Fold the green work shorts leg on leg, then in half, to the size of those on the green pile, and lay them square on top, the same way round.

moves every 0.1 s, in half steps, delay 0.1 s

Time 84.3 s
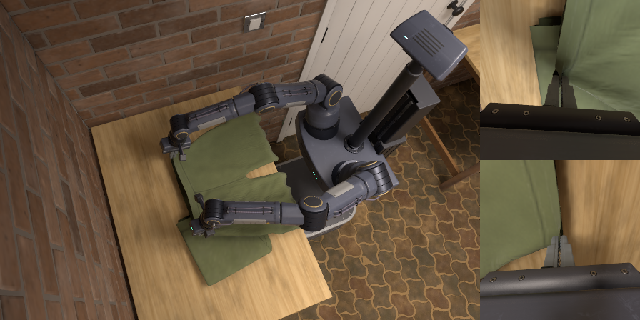C567 R449850401477597492410476464002e536772425 L481845320477597491590525535003e573780324

R501510502 L500506500
R500516500 L498508501
R500520500 L497508499500500500500
R498520501 L497508499
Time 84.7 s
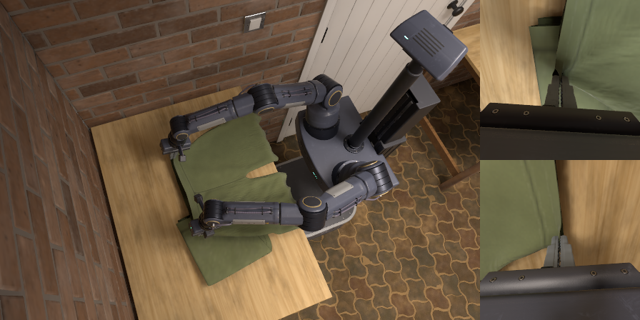C567 R448854401477597492410476464002e535774425 L481847320478597491590524535003e572781324

R498520501 L498510501
R500516500 L500508500
R500512500498502501500 L500506500
R501506502
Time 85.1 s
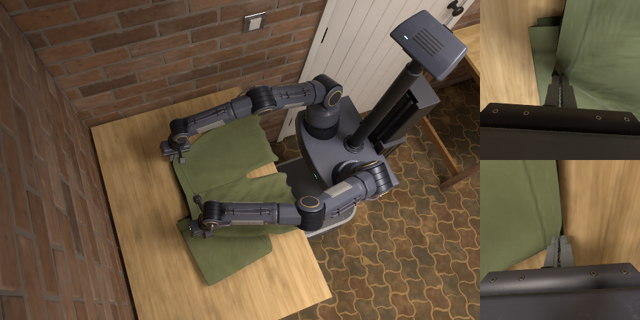C567 R448857400477597491410476465002e534776425 L480849320478597491590524535003e572783325

R501502502500500500500 L502500499
L502498499
R503498501
B501500500
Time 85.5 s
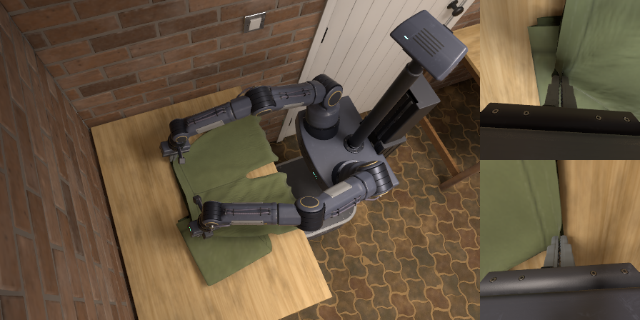C567 R448858400478597491409476465002e534777425 L480849320478597491590524535003e571783325

B509500500
B522500500
L497502499502500499500 B535500500
B542500500
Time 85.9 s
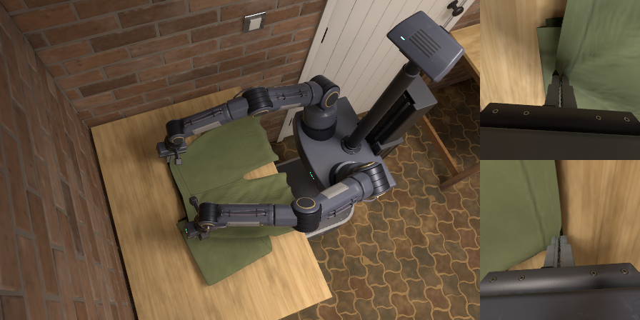C567 R440858397477597491410476465002e525778422 L472849317478597491590524535003e563784322

B540500500
B531500500
B517500500
hold
